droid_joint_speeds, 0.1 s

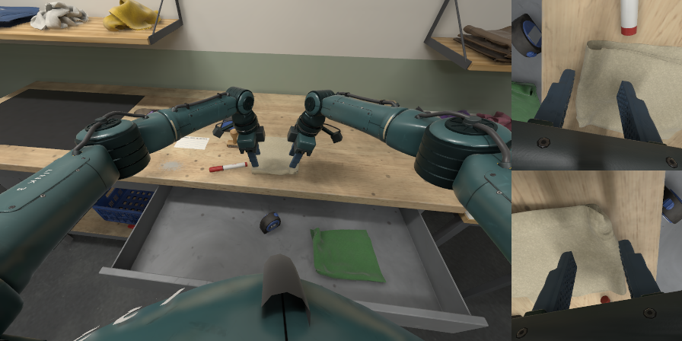R joints 84 8 -102 42 104 -68 -60, 624 -64 724, 6 20 -98, -100 -1 -6, 44. L joints 77 10 -83 47 85 -74 -55, 614 57 726, 6 -20 -98, 100 -1 7, 44. Torso joints 502. Base. Head 6 46. Camera 110 8 1186, 69 7 -72, 10 -100 0

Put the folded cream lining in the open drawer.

[-0.15, -0.11, 0.04, -0.31, -0.01, 0.03, -0.21, 0.55, -0.09, -0.25, 0.03, -0.55, 0.02, 0.06, -0.31, 0.55, 0.001, 0.000, 0.000, 0.00, 0.00, 0.00]
